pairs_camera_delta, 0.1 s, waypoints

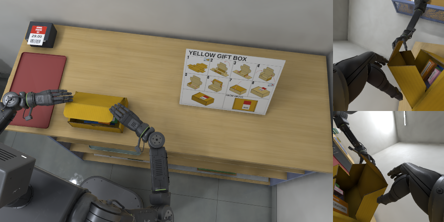R -201 11 1196, -57 -46 68, -54 -41 -73, 64, tips 12 3 105, 17 81 107, 4 79 106, -10 77 102, -23 78 91. L -437 -50 1229, 71 -13 69, -70 -1 71, 81, tips 12 11 103, 17 -88 104, 4 -89 105, -10 -88 102, -23 -87 86. Base. Camera 1303, 0 -35 -93

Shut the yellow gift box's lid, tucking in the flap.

R: position x=+5 y=-9 z=-23 rotation rx=-9.6 ry=+0.8 rz=+7.7 grip=-13 thumb thumb_x=+0 thumb_y=+6 thumb_z=-1 index index_x=+1 index_y=-5 index_z=-1 middle middle_x=+0 middle_y=-9 middle_z=+0 ring ring_x=+0 ring_y=-6 ring_z=+0 little little_x=+0 little_y=-5 little_z=+1 | L: position x=+15 y=-22 z=-2 rotation rx=-4.2 ry=-6.9 rz=+2.6 grip=-1 thumb thumb_x=+1 thumb_y=+0 thumb_z=+0 index index_x=+1 index_y=-2 index_z=+0 middle middle_x=+0 middle_y=+0 middle_z=+0 ring ring_x=+0 ring_y=-2 ring_z=+0 little little_x=+0 little_y=-1 little_z=+0 | base forward=+0 left=+0 turn_left=+0.0
